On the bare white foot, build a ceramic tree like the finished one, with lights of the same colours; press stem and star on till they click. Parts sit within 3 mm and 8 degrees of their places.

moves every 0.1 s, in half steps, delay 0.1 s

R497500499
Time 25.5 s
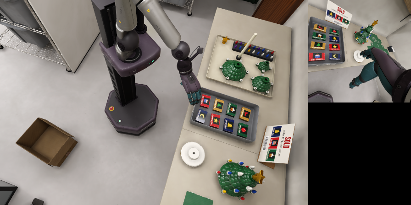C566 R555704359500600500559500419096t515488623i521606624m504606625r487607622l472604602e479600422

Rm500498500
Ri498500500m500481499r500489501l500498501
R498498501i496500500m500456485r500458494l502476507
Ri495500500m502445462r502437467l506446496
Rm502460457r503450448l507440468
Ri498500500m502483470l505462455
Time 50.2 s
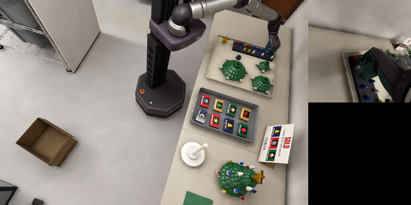C566 R728768483500600500547500412012t515528625i515565625m507544574r490540566l479539559e632678498

hold
R496502498t500506500i500496501
R495506496
Rt500506500i501495500
Rt500505500i501492500
Rt500505500
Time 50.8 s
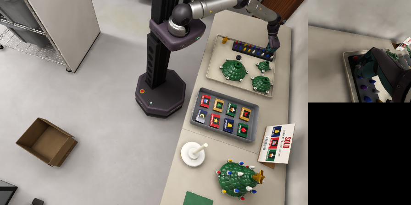C566 R728769483500600500548500412004t515534625i516561626m507544574r490540566l479539559e632679497

R496494501t500503499i500496499
R494472499t501509497i501492496m500500498r500500498l500500499
R492448491500496500500t502515494i503487494m500500497r500500497l500500497
R479428458499484498500t502515494i503486494m500500497l501500497
R465428422499472498500t501515495i502485495m500500497r500500497
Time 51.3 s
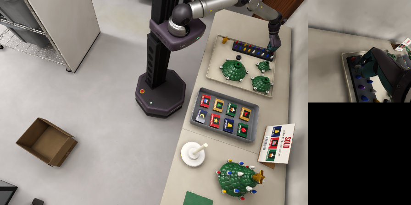C566 R727762481500600500550500413001t515536624i517559626m507544572r490540563l479539557e631671497

R451448395500464500500m500500497r500500497l501501498
R446474391500462500500m500500497l500500498
R457504418500470500500m500500497r500500497l500500498
R472526451500482500500m500500497l500500498
R487526480m500500497r500501497l500501498
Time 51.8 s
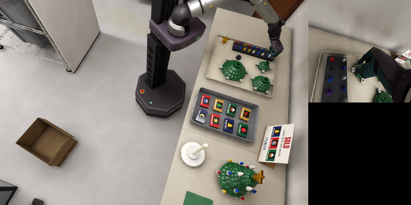C566 R719758463500600500568500426001t515536624i516559626m507544567r490540559l479540554e627653490

hold
R496504498t502515495m500500497l500501498
hold
Rm500501498r500501499l500501499
hold
hold
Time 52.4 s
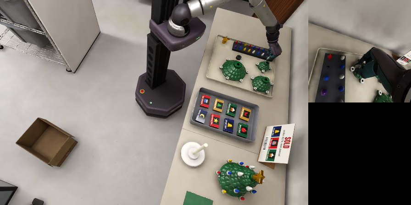C566 R719760462500600500568500427002t515536624i516559626m507545563r490542556l478542551e628654490

Rr499501499
R494498499
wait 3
R497508502
R495520503
R495532503
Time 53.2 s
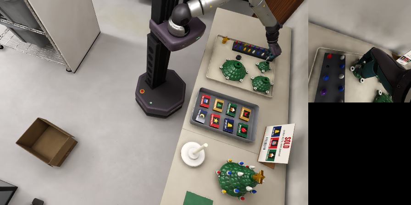C566 R718762462500600500568500427002t515536624i516559626m507545563r490542556l478542551e628655490

R497536502
R497528499
hold
hold
hold
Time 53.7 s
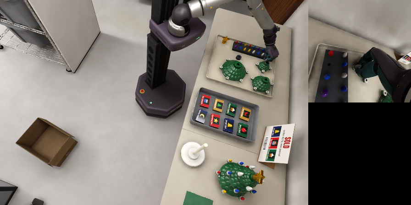C566 R718767462500600500568500427002t515536624i516559626m507545563r490542556l478542551e629659491

hold
Rt501507498i501492498
R497500499t499500500i500499500
Rt500498500i500502500
Rt500496500i500504500
Rt500493500i499507499m500500502r500499502l500499501
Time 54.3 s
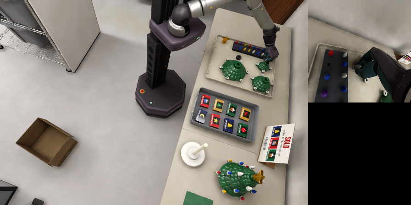C566 R718767462500600500568500427006t515533624i516561626m507545563r490542556l478542551e629659491

R498494501m500498506r501497503l500499504
R499472503t500497500i499503500m500499504r500499506l500499503
R507448507500502500500m499499506r500500504l501499505
R540442524500510500500i500499500m499500505r500499503e503502486
R571456541500518500500m500500505r500500502l501499504
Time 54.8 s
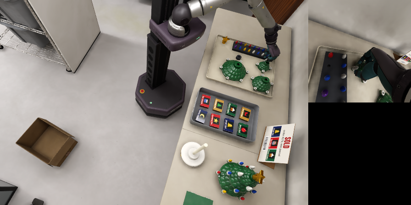C566 R719763462500600500568500427013t515528624i515567626m506543569r490540562l478540556e628657490

R576500545500520500500m500500502r500500502
R561538536500518500500m500500502r500500502
R533550521m500500502r500500502l500500501
R514542510
Rr500501501
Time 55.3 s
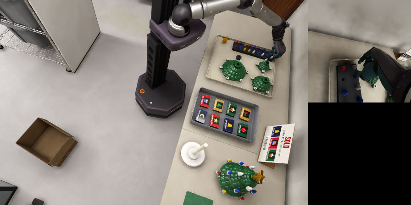C566 R732766469499600500559500419012t515528624i515566626m506543574r490540565l479539559e633674489

R498510501
Rr500500501
hold
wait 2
R497502502t501505500i501494500
R497504502
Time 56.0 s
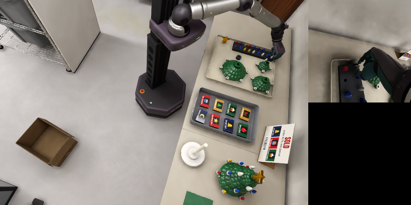C566 R732768470500600500559500419012t515528624i515566626m507543574r490540566l479539560e634676489

R497504502t500505500i501494500
Rt500504500i501494500
Rt499504500i500494500
R497494499t500502499i500497499
R497472499t501508497i501492496m500500498r500501498l500500499
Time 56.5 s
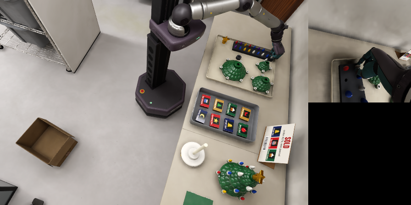C566 R732768470500600500559500419003t515533625i516559627m506543574r490540566l479539560e634676489

R491446494t501513495i502487494m500500497r500500497l501500497
R473422470502496499500t502514495i503486495m500500497r500500497
R451416441500492500500m500500497r500500497l501501497
R431428411500490500500m500500497r500500497
R418448396500488500500m500500497r500500497l500500498
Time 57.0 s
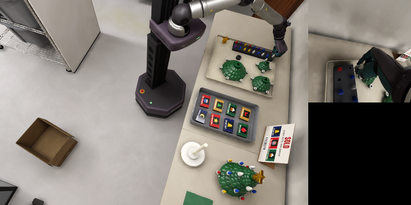C566 R728757464500600500561500421001t515535624i517558625m507544570r490540562l479540556e630659487

R413474388500488500500m500500497r500500497l500500498
R413496388500486500500
R428524411500488500500m500500497r500501497l500501498
R448544436500492500500
R470546467m500500497l500501498
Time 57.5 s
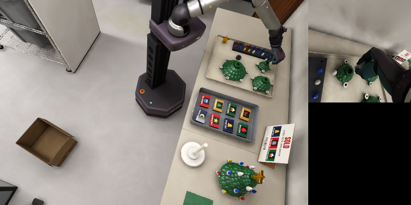C566 R712755443500600500568500426001t515535624i517558626m507544566r490541558l479541553e625646479

R486534486500498500500
Rm500501498r499501499
hold
hold
Rt503512497r500502499l500501499
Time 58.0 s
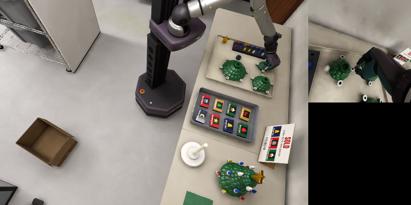C566 R710760440500600500569500427002t515535624i517558626m507545563r490542557l478541551e627648479

hold
hold
R497510499
R496522501
R496534501
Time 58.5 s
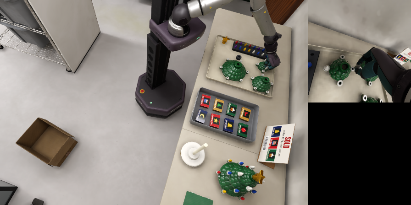C566 R710761440500600500569500427002t516534624i517558625m507545563r490543556l478542551e627650479

R498536501
R498526501
Rt503513495i501487495
hold
hold
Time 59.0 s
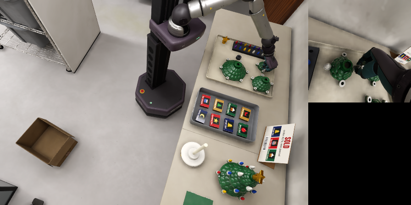C566 R710767440500600500569500427002t516534624i517558625m507545563r490543556l478542551e629653480

hold
R497500499t502510497i501490496
Rt500503499i500497499
Rt500499500i500501500
Rt500497500i500503500
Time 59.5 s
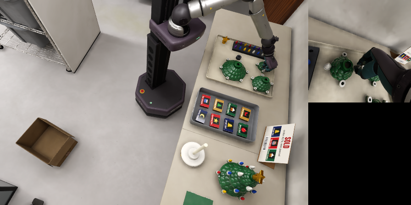C566 R710767440500600500569500427003t516534624i516558625m507545563r490543556l478542551e629654480

Rt500495500i500505500
R497494502t499494500i499507500m500499505r500498504l500498503
R497472502t499497500i499505500m500499504r500499503l500499503
R495446511500504500500i499502500m500499508r500498507l501498505
R487432542500516500500r500499504l501499503
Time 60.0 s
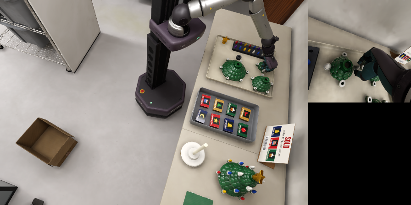C566 R710765440500600500569500427012t516528624i516566625m507544567r490542559l478541553e628651480

R477438581500532500500m500501504r500500504l501498504
R470458617500542500500m500500502r500500502e472484598
R467480633500548500500m499500502r500500502l500499502e475502603
R463500638498550501500r500500502l500500502
R463514635498550501500m500500502r500500502
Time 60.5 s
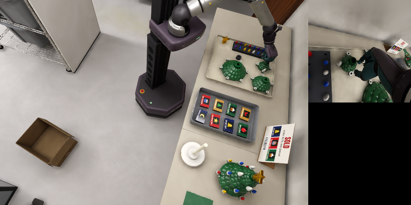C566 R706756459500600500549500413012t515528624i515566625m506543573r490541564l479538558e622647498

R467532623498546501500r500499501
R472548605500538500500
R480556571500524500500
R488552537
R493534512
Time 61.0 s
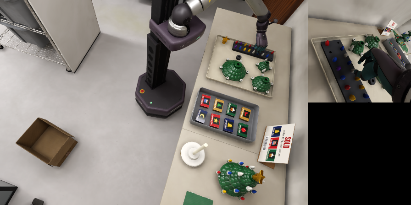C566 R700764480500600500524500403012t515528624i515566625m507543574r490540566l478539559e622657510

R497518502
hold
hold
hold
hold
R498502497t499503501i500495500
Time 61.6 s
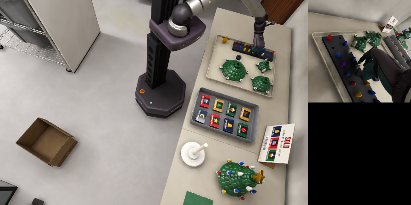C566 R700768481500600500523500403012t515528624i515566625m507543574r490540566l478539559e622659511

R498506497
Rt500504500i501494500
R499502498t500506500i500494500
Ri500495500
R497494499t500501500i500497500
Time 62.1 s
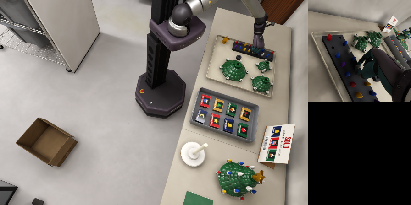C566 R700769481500600500523500403003t515533625i516559626m507543574r490540566l478539559e623660510

R498472497500502500500t501505498i501494498m500500499
R499448488500506500500t501511496i502489495m500500497r500500497l501501498
R503432457500520500500t502515495i503486494
R505434425500534500500m500500497r500500497l501500497
R507448396500544500500m500500497r500500497l501500497
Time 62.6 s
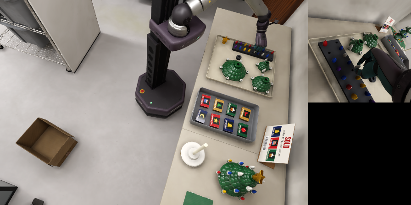C566 R701760475500600500515500401002t515534624i517557625m507543571r490540563l479539557e622655507

R510466385500548500500m500500497
R509494395500544500500m500500497r500500497l500500498
R505518417500536500500m500500497r500500497l500500498
R503528450500524500500
R499522477m500500497r500501498l500501498
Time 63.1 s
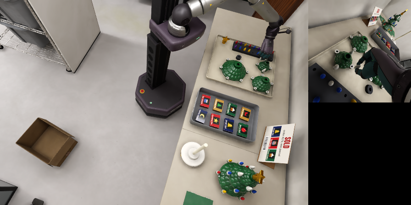C566 R703759456500600500486500401002t515534624i517557625m507543567r490540559l479539554e628661496

R497512492
hold
Rt503514495m500501498r499501499l500501499
hold
hold
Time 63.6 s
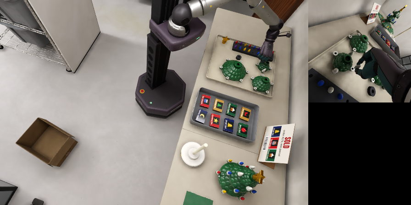C566 R703760455500600500484500401002t515534624i517557625m507544563r490541557l478541552e629663496

R498510501t503514496m500501499r500501499l500501499
R497522502
R497534502
R498536501
R497528499
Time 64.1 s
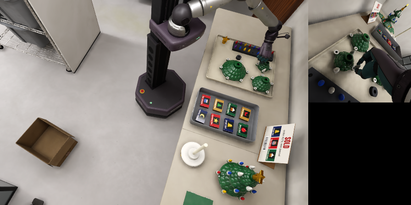C566 R703765455500600500484500401003t515534624i517557625m507545563r490542556l478542551e630666496

hold
hold
hold
hold
Rt501507498i500493498
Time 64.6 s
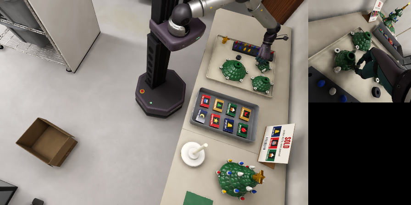C566 R703767455500600500484500401003t515534624i517557625m507545563r490542556l478542551e631667495

R496500501t500501500i500499500
Rt500498500i500502500
Rt500496500i500504500
R498498501t500495500i499506500m500500502r500499502l500499501
R498494501i499506500m500497504r500497503l501498505
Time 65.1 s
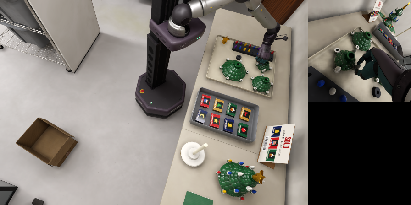C566 R703767455500600500484500401009t515530624i517562626m507545563r490542556l478542551e631667496

R499472503t500498500m500499505r500499506l500499503
R505448511500496500500i499502500m500499508r500500504l501499505
R525440544500484500500r500500503l501499504
R547450577500472500500m499500505r500500502
R564480602500462500500r500500502l500499502
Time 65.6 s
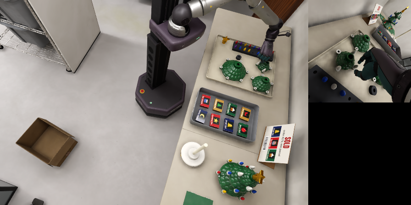C566 R706760461500600500491500400012t515528624i515566626m507543572r490540563l479539558e629664497

R567508604500460500500m500500502r500500502
R548538579500470500500r500500502l500500501
R527554547r500500502
R508548519
R502530506
